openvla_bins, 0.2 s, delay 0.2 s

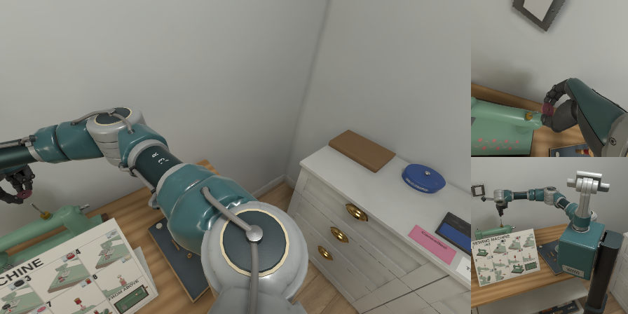R -585 99 538, -2 71 70, -35 -66 66, 25, tips 14 26 124, 24 64 125, 6 67 125, -10 43 56, -22 42 51. Base. Head -80 43. Camera 756, 0 -73 -68

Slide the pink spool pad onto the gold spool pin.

128 131 132 128 128 128 25 128 128 128 128 128 128 128 128 128 128 128 128 128 128 128 128 128 128 128 128
